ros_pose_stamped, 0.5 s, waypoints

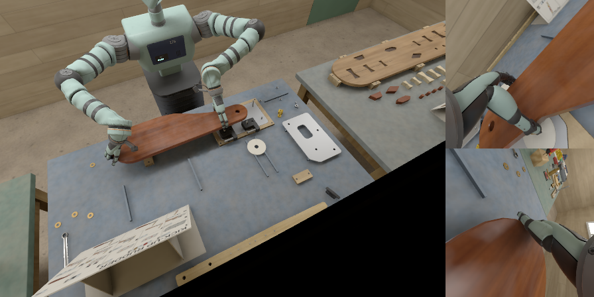R 544 -363 74, -28 17 -95, 1 -98 -18, 0, tips 54 80 67, 19 67 88, 4 71 93. L 565 89 92, 0 0 -100, -100 -1 0, 81, tips 12 10 102, 17 -96 99, 3 -97 99. Base. Camera 1145 -135 845, -48 19 -85, 41 91 -3
right_pose: {position: {x: 0.5439, y: -0.3627, z: 0.0735}, orientation: {x: -0.986, y: -0.017, z: 0.140, w: 0.088}}
right_gripper: {position: 0.0000}
right_thumb: {thumb_x: 0.0540, thumb_y: 0.0803, thumb_z: 0.0670}
right_index: {index_x: 0.0189, index_y: 0.0673, index_z: 0.0876}
right_middle: {middle_x: 0.0037, middle_y: 0.0705, middle_z: 0.0932}
left_pose: {position: {x: 0.5651, y: 0.0894, z: 0.0922}, orientation: {x: -0.709, y: 0.705, z: 0.000, w: 0.000}}
left_gripper: {position: 0.0806}
left_thumb: {thumb_x: 0.0122, thumb_y: 0.0102, thumb_z: 0.1023}
left_index: {index_x: 0.0172, index_y: -0.0964, index_z: 0.0986}
left_middle: {middle_x: 0.0033, middle_y: -0.0967, middle_z: 0.0994}
base: {forward: 0.0000, left: 0.0000, turn_left: 0.000}

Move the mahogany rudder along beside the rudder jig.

right_pose: {position: {x: 0.5043, y: -0.4100, z: 0.0612}, orientation: {x: -0.985, y: -0.020, z: 0.148, w: 0.084}}
right_thumb: {thumb_x: 0.0543, thumb_y: 0.0794, thumb_z: 0.0674}
right_index: {index_x: 0.0191, index_y: 0.0662, index_z: 0.0876}
right_middle: {middle_x: 0.0037, middle_y: 0.0705, middle_z: 0.0938}
left_pose: {position: {x: 0.5266, y: 0.0402, z: 0.0812}, orientation: {x: -0.710, y: 0.704, z: -0.002, w: 0.003}}
left_thumb: {thumb_x: 0.0156, thumb_y: -0.0124, thumb_z: 0.1052}
left_index: {index_x: 0.0174, index_y: -0.0808, index_z: 0.1032}
left_middle: {middle_x: 0.0033, middle_y: -0.0904, middle_z: 0.1006}
base: {forward: -0.0002, left: 0.0003, turn_left: 0.000}
